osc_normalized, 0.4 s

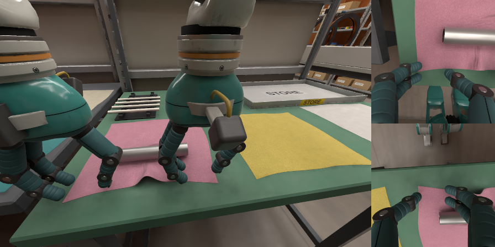R 337 -57 30, 0 0 -100, 2 100 0, 41, tips 0 -30 146, 12 29 147, -12 29 147. L 338 117 29, 0 1 -100, -1 -100 -1, 40, tips 0 29 145, 12 -28 147, -12 -28 146. Base. Head -9 31. Camera 197 -13 201, 84 -13 -52, -15 -99 0

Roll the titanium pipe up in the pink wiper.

[0.048, 0.008, -0.057, 0.000, 0.000, 0.000, 0.34, 0.000, 0.000, 0.000, 0.000, 0.000, 0.000, 0.000, 0.000, 0.000, 0.040, -0.009, -0.057, 0.000, 0.000, 0.000, 0.36, 0.000, 0.000, 0.000, 0.000, 0.000, 0.000, 0.000, 0.000, 0.000, 0.000, 0.000, 0.000, 0.000, 0.000]
